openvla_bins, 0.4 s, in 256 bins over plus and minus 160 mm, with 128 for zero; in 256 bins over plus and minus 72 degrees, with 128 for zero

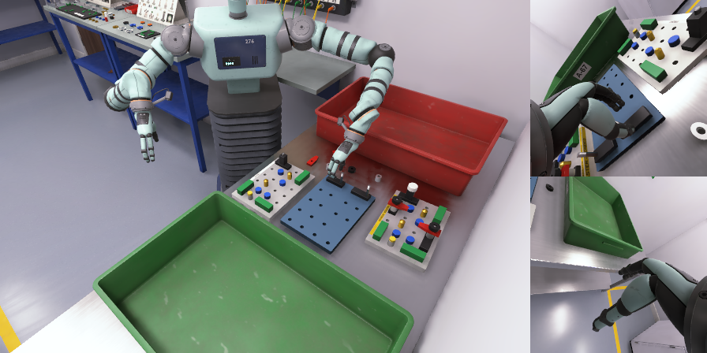R -344 -86 989, 3 74 67, 8 67 -74, 81, tips 13 -10 103, 18 89 104, 3 90 105. L 241 -16 1075, 3 74 67, 65 -52 55, 35, tips 13 -16 104, 20 -63 105, 5 -63 105. Base. Camera 783, -3 -74 -67

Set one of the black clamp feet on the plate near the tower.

128 128 128 128 128 128 255 128 128 128 128 128 128 128 128 128 129 147 146 128 128 128 98 128 125 128 128 129 128 128 129 128 128 128 128
